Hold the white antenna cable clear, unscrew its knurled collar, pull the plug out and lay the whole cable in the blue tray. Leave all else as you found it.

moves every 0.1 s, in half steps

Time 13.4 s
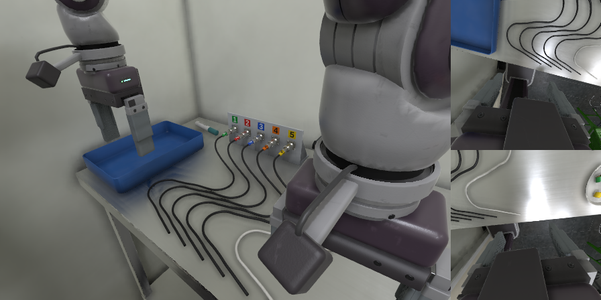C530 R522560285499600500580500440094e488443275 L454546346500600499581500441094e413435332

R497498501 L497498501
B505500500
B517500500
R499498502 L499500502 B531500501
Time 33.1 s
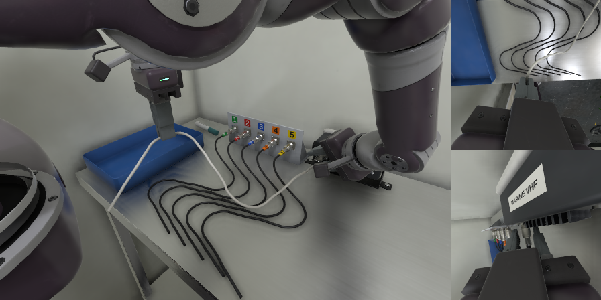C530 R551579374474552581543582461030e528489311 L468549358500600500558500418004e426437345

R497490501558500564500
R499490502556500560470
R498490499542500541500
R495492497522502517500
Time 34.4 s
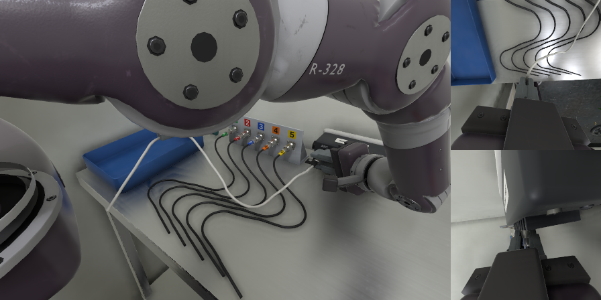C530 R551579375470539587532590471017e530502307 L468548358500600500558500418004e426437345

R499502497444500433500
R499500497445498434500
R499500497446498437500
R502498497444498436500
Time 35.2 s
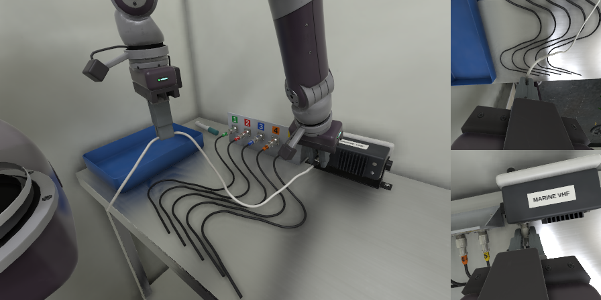C530 R553580373534589530575493434017e506472327 L468548358500600500558500418004e426437345

R501494496444500436500
R499494497445498434500
R499492497449498439500
R497492498466500460500
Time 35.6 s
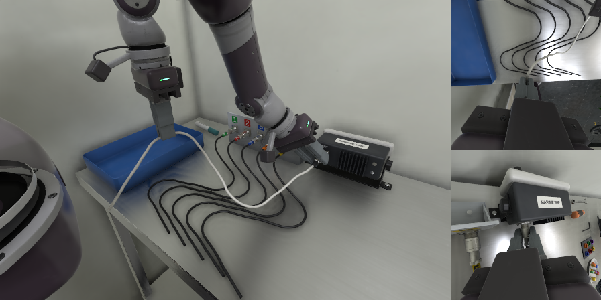C530 R554580372573569496558436449017e491484338 L468549358500600500558500418004e426437345

hold
hold
R494494501500500500500
hold
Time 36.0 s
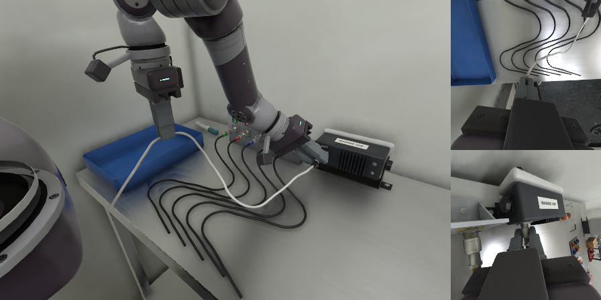C530 R554580372577564492554430453017e489487340 L468549358500600500558500418004e426437345

R494494501
R494494501500500500513
hold
hold
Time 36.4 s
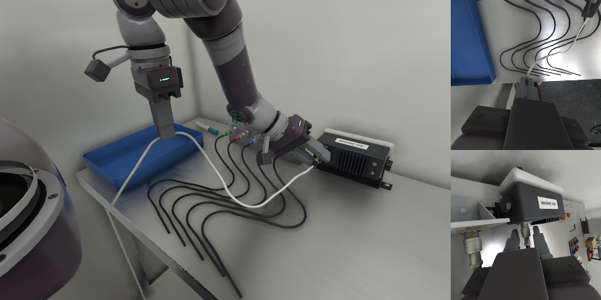C530 R554579372577563492553429453030e489487340 L468548358500600500558500418004e426437345

hold
R500500500503500502500
R500502500522500525500
R497502501544498549500
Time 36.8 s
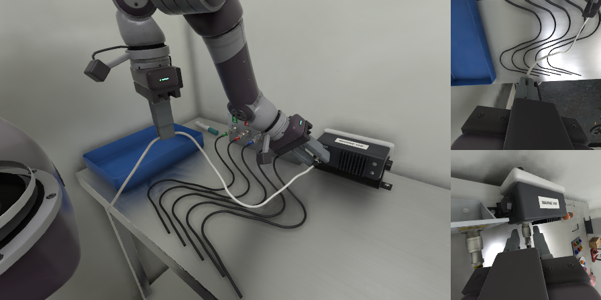C530 R554580372573569496558436449030e491484338 L468549358500600500558500418004e426437345

R493500500554498563500
R492500502556500567500
R495496504551500561500
R498494506546498550500
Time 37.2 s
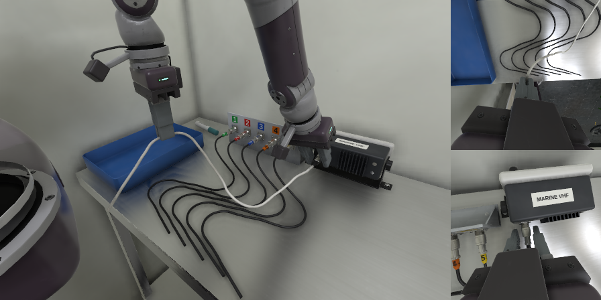C530 R553580373537589527575489434030e504472328 L468548358500600500558500418004e426437345

R497496505544498546500
R492500502548500554500
R489498498552500562500
R489496498556498567500
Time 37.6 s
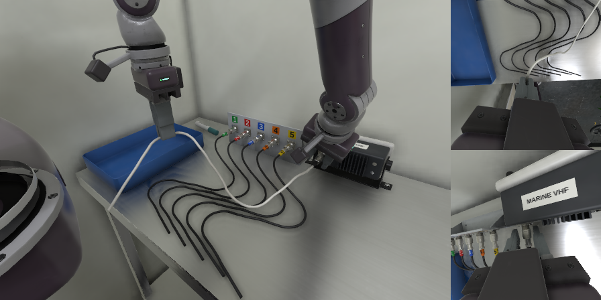C530 R552580374505582556569538439030e519473320 L468549358500600500558500418004e426437345

R491494499560498569500
R494494501561498567500
R494492501561500567500
R494492501561500567500
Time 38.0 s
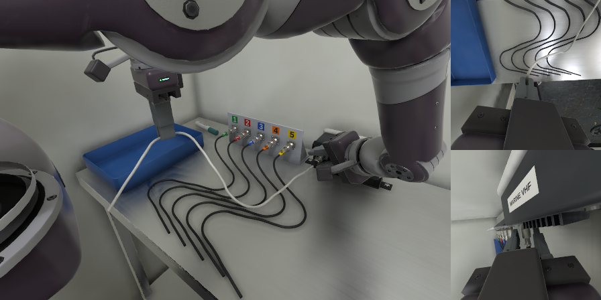C530 R552579375472546584538586466030e529497309 L468549358500600500558500418004e426437345

R496492499558500564470
R493492496540500541500
R492494494518500517500
hold
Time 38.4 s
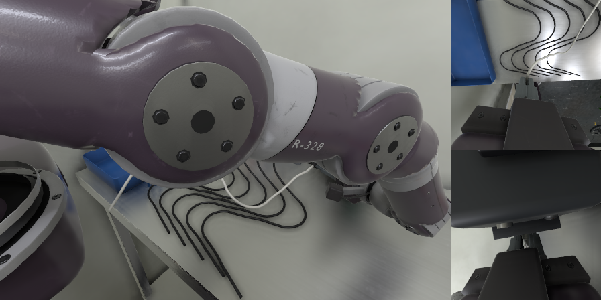C530 R552578375463512592510599491017e527523303 L469549358500600500558500418004e426437345

R492496494499500497500
R493498496482500476500
R495500497459500450500
R496502495446498437500
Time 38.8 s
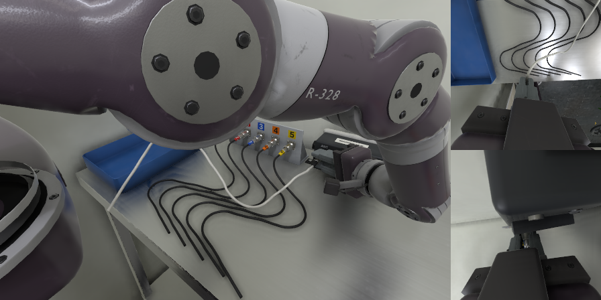C530 R552579375468531589526594476017e529507306 L468548358500600500558500418004e426437345

R494502494444498436500
R496502495444498436500
R497500493444498436500
R497500493444498436500
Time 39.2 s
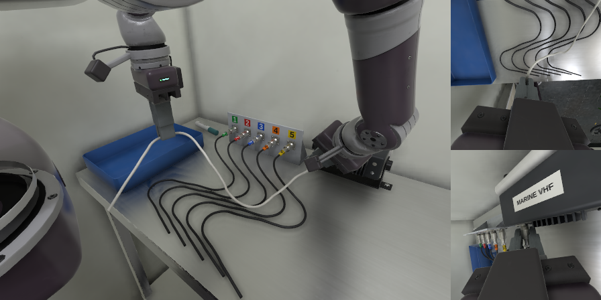C530 R552580374490571570560560447017e523478316 L468549358500600500558500418004e426437345

R497498493446498437500
R499496494454498447500
R498496496461498457500
R496496495467498463500
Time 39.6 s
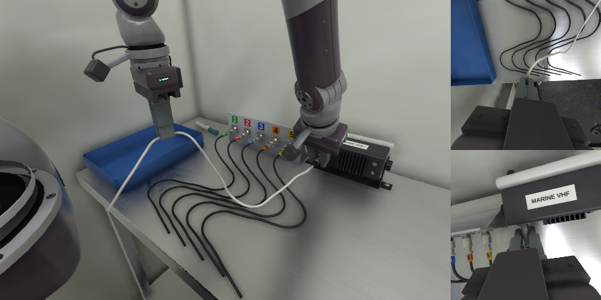C530 R553580373528589536575503434017e509470327 L468548358500600500558500418004e426437345

R496496492463500458500e428530517 Le503500502
R496496492453500449500e429538534 Le505500503
R496494492447500440500e434552552 Le505500503
R496494492446500437500e442570557 Le503500502
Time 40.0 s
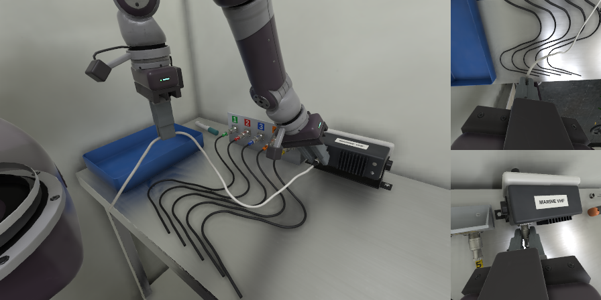C530 R554580373561579507566454441017e494479333 L468549358500600500558500418004e427437345

R494492494458500452500
R493494496480500477500
hold
hold
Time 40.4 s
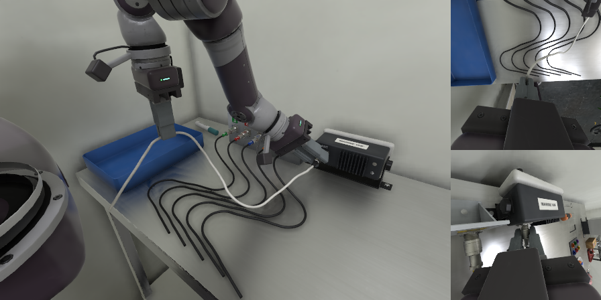C530 R555580372577563493553430453017e489487339 L468549358500600500558500418004e427436345

R491496496500500500500
R491496496500500500513
hold
R496494499
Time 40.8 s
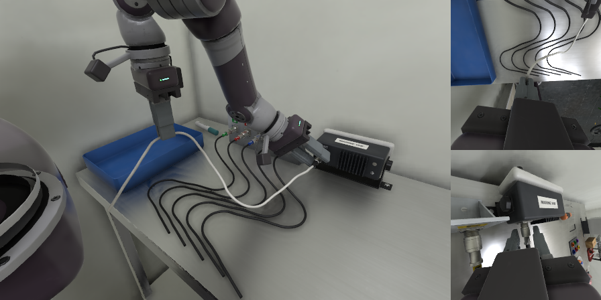C530 R554579372577563493553430453030e488487339 L468548358500600500558500418004e427436345

hold
R501502503506500509500
R498502503526500532500
R494502501546500553500
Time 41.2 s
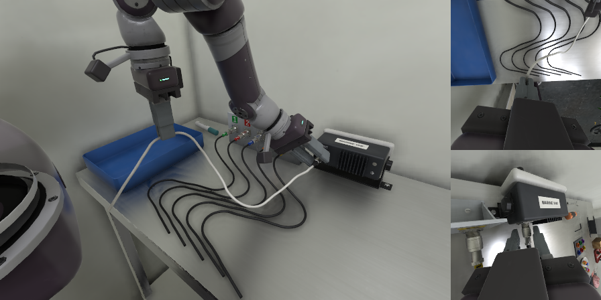C530 R554580372570571498560439448030e491484337 L468549358500600500558500418004e427437345

R496500499556500564500
R493498500556500564500
R495496504546498553500
R499496504538498540500
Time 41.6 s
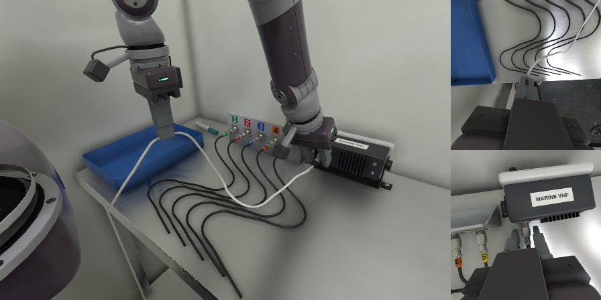C530 R553580373536589528575490434030e504472327 L468548358500600500558500418004e427437345

R498498503533500534500
R493498500535500541500
R490498500545498552500
R488498499554498563500
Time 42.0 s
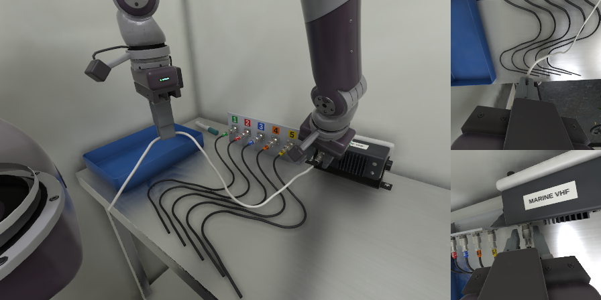C530 R552580374510585552572530437030e517471322 L468549358500600500558500418004e427437345

R491496499558498568500
R494494498558498568500
R494494501558500568500
R494492501561500567500
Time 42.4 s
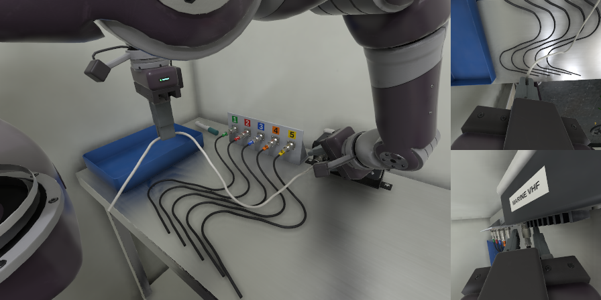C530 R552579374476553581544580460030e528492310 L468549358500600500558500418004e427437345

R494492501561500567500
R493494496551500556470
R492494494530500530500
R493496496512500511500
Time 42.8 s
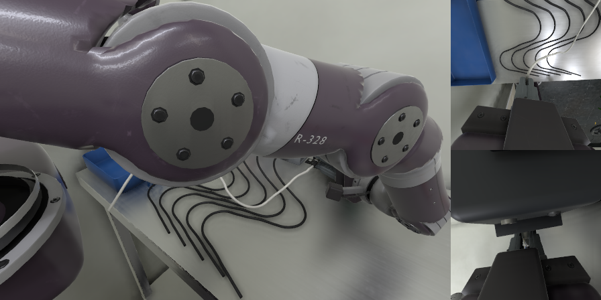C530 R552578375463514592511599489017e527522303 L468549358500600500558500418004e427437345

hold
R494496498492500490500
R496500499473500465500
R497502498453500444500
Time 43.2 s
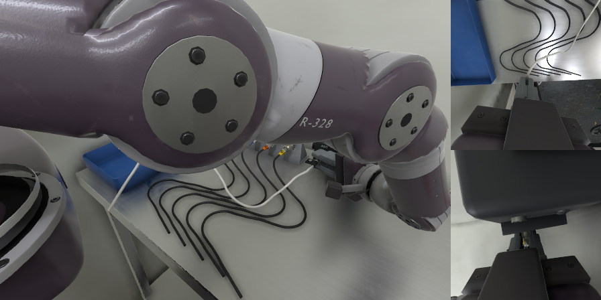C530 R552578375464518592515598487017e529513305 L468549358500600500558500418004e427437345

R497502498444500436500
R497502498444498436500
R498502496444498436500
R499500497444498436500
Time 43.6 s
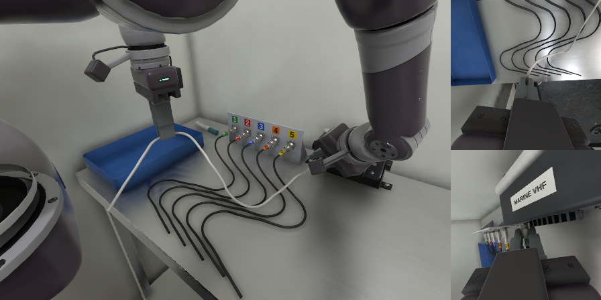C530 R552580374489570570559562448017e524481314 L468549358500600500558500418004e427437345

R499500497444498436500
R501498498450498442500
R501496498463498455500
R500496500472498467500
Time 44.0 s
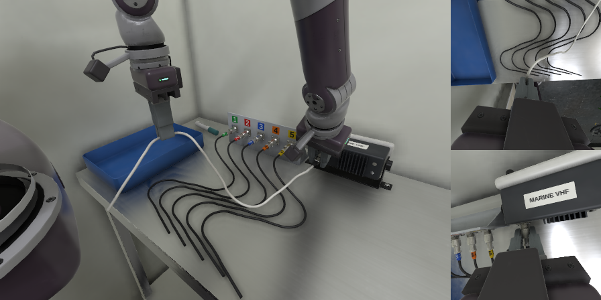C530 R553580373523589540575511434017e512470325 L468549358500600500558500418004e427437345

R498496499476498472500
R498496499476500472500
R498498496466500460500
R501498496454498447500e424556526 Le502500501
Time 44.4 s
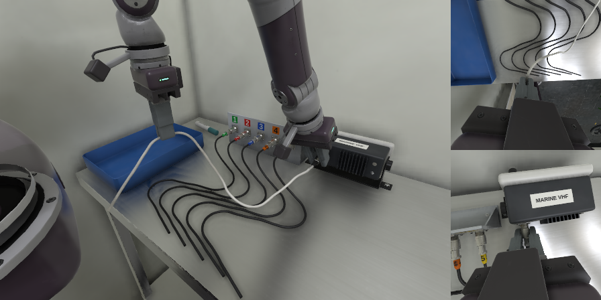C530 R553580373540588525574485435017e500475328 L468548358500600500558500418004e427437345

R501496496446500437500
R499494497448500438500
R498494499465500459500
R497494501487498484500
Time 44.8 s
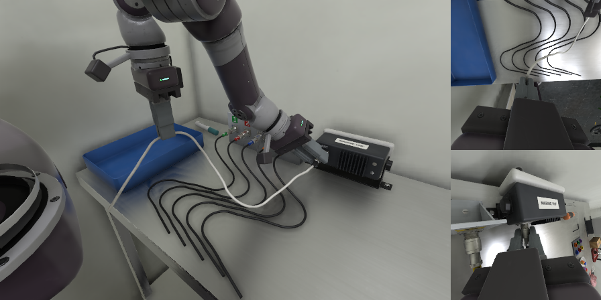C530 R554579372575566494555432451017e488489337 L468549358500600500558500418004e427437345

hold
R496496499500500500500
hold
hold
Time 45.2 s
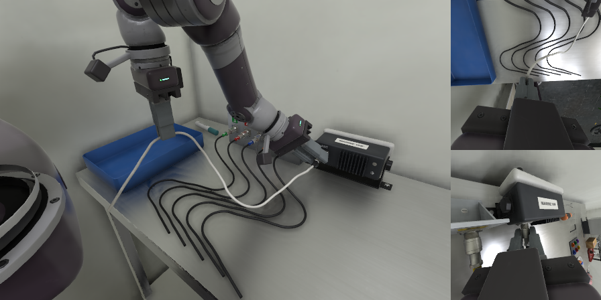C530 R554579372577564493554430453017e488489337 L468549358500600500558500418004e427436345

R496496499500500500513
R494496498502500504500
R494500498523500527500
R496504499543500551500
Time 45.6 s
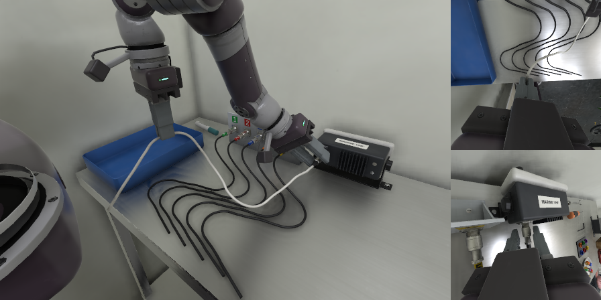C530 R553580372568573500561442446030e489486335 L468549358500600500558500418004e427437345

R496502499556500564500
R494500501556498564500
R495496504544498549500
R498496503531500533500
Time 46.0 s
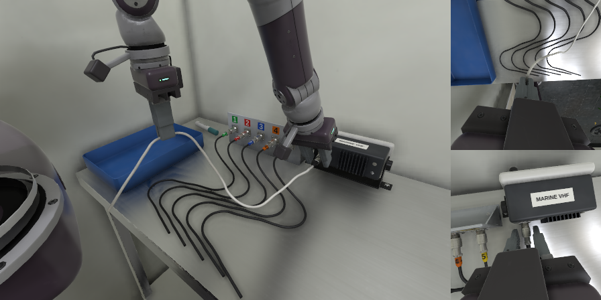C530 R553580373536589528575490435030e501474327 L468548358500600500558500418004e427437345

R498496503524500526500
R497498501522500525500
R494500498522500525500
R492500497528500531500
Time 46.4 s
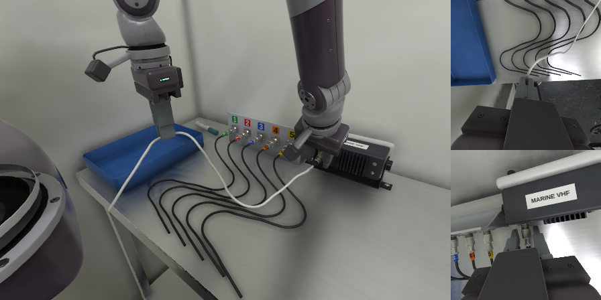C530 R553580374521588543575514435030e512469326 L468549358500600500558500418004e427437345

R493498500539500546500
R492498502551498561500
R493496500556498567500
R494494501559498566500
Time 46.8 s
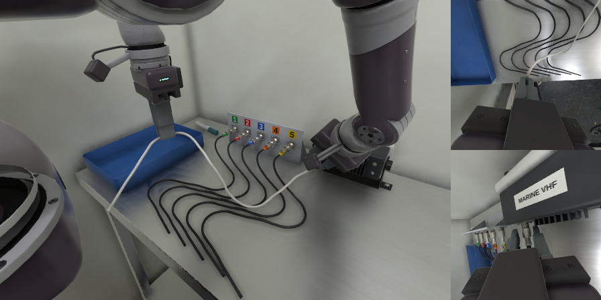C530 R552579374486569571557564449030e524479315 L468549358500600500558500418004e427437345

R494492501561500567500
R494492501559500566500
R496492499558500564500
R497492498552500555470
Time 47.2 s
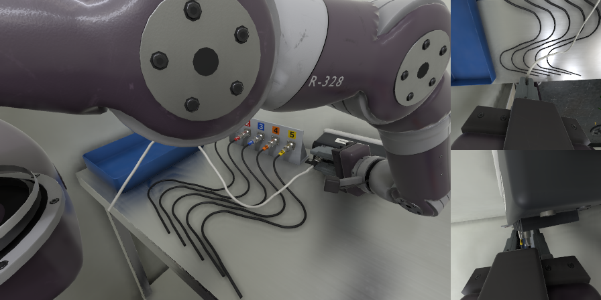C530 R551578375466529589523595478030e530509306 L468548358500600500558500418004e427436345

R495494497533500534500
hold
hold
R496496499496502492500
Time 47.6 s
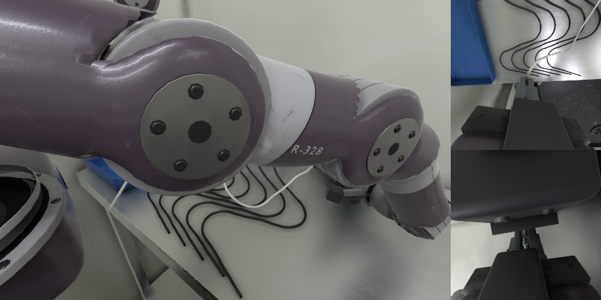C530 R551578374463511592509599491017e527523303 L468549358500600500558500418004e427436345

R497498501475502469500
R497502501456502447500
R499502502447500435500
R500502500445498434500
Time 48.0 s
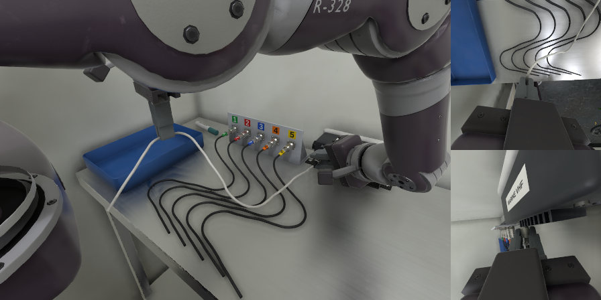C530 R551579374476553582544581461017e529496308 L468548358500600500558500418004e427437345

R500502500444498436500
R501502498444498436500
R503500499444498436500
R503498499449498439500
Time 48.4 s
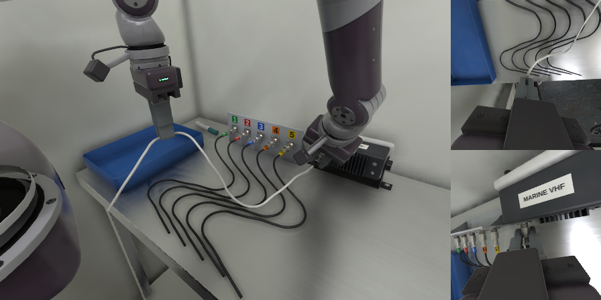C530 R552580373510585551571530437017e518473320 L468549358500600500558500418004e427437345

R502498501463498455500
R502496501477498473500
R503496502485498480500
R502496501485500480500
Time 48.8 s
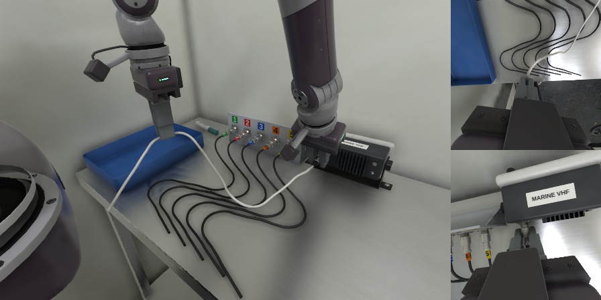C530 R553580373528589535575502434017e510469327 L468548358500600500558500418004e427437345

R501496503485500480500
R499496502485500480500
R500498500476498472500
R501498498459498453500
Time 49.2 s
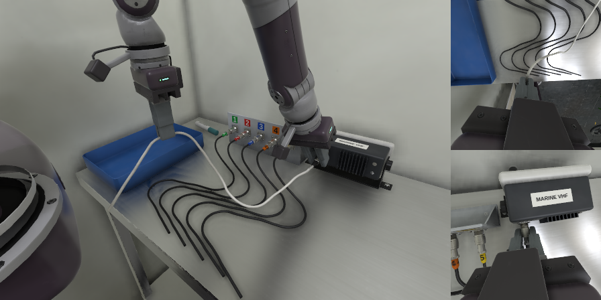C530 R553580372546587519573476436017e501474328 L468548358500600500558500418004e427437345

R501498498448500441500
R503496499446500437500e432592536 Le502500501
R500494500459498450500
R499494502481498475500
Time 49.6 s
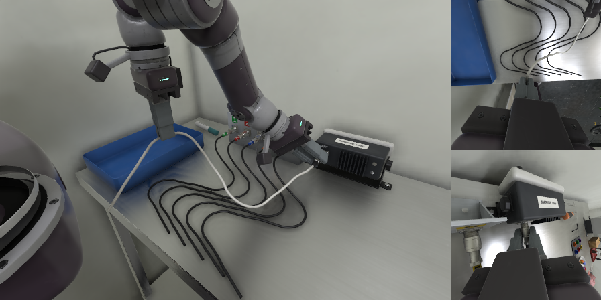C530 R554579372577564492554430453017e487490335 L468549358500600500558500418004e427437345

hold
hold
hold
R497496501500500500513
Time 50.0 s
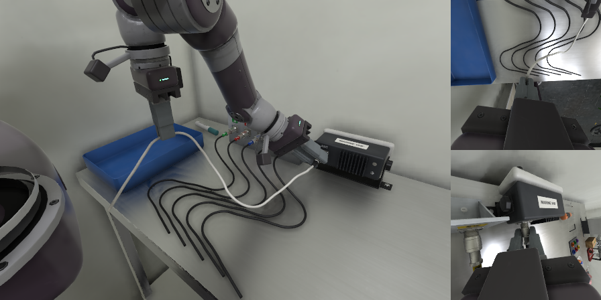C530 R554579372577563492553430453017e487491335 L468548358500600500558500418004e427436345

R497496501504500505500
R496500499524498526500
R494504498543498551500
R493504500555500566500
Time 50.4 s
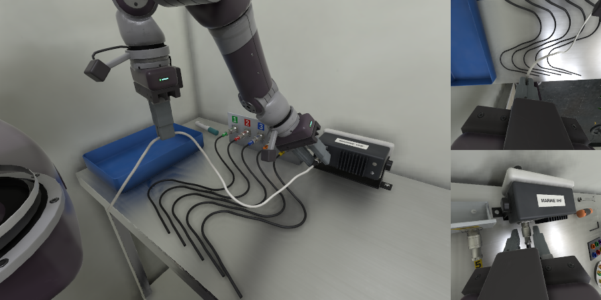C530 R553580372560580507568455442030e490484331 L468549358500600500558500418004e427436345

R493500503555500566500
R498496503541500547500
R499494502525500527500
R496498502518500517500
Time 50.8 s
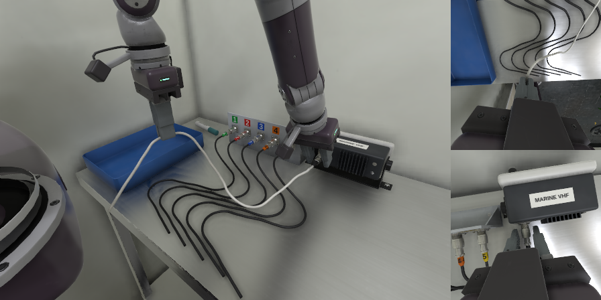C530 R553580373536589528575491435030e503473326 L468549358500600500558500418004e427436345

R497496501516500516500
R497498498514500515500
R495500497514500515500
R494498501515500517500
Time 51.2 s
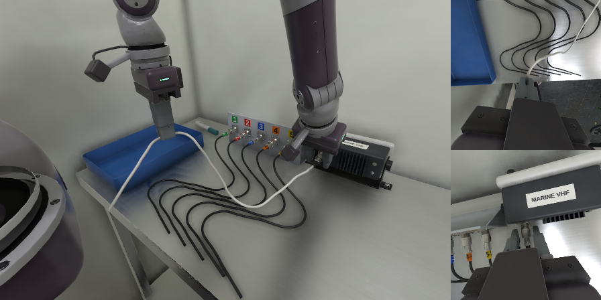C530 R553580373525589539575508434030e511469327 L468549358500600500558500418004e427436345

R493498500513498516500
R494498501524498526500
R495496504542500545500
R494496501552500562500
